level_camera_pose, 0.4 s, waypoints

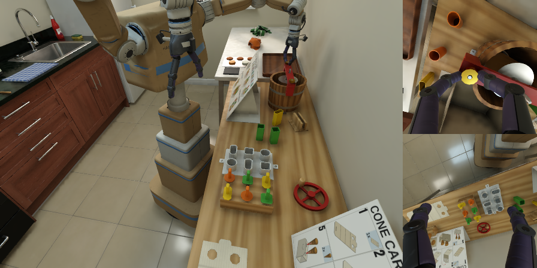R -65 306 607, 0 100 0, 57 0 82, 126, tips 0 -74 146, 0 74 147. L 485 537 1253, 0 100 0, 24 0 -97, 22, tips 0 20 145, 0 -19 146. Base. Camera 760, -4 65 76, 100 6 0
R484577402500600500557500582126t500500500i500500500 L621634563500600500524500403022t500500500i500500500 B500500500

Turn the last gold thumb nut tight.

L621634563500600500523500403029t500504500i500496500
